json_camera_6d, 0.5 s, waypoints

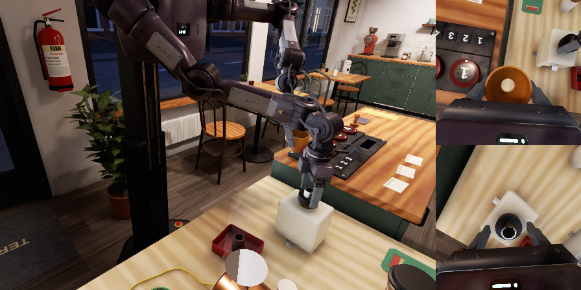R 263 141 739, -5 90 44, -3 44 -90, 80. L 289 -19 925, 25 95 18, -66 30 -69, 84. Base. Camera 595, 5 -90 -44
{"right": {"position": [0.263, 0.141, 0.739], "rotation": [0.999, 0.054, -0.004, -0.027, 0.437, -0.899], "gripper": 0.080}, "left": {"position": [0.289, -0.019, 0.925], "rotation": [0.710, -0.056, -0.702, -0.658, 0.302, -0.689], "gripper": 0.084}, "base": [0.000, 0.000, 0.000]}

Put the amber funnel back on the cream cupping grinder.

{"right": {"position": [0.205, 0.097, 0.694], "rotation": [0.990, -0.020, 0.141, 0.136, 0.437, -0.889], "gripper": 0.080}, "left": {"position": [0.287, -0.010, 0.901], "rotation": [0.710, -0.056, -0.702, -0.658, 0.302, -0.690], "gripper": 0.078}, "base": [0.000, 0.000, 0.000]}
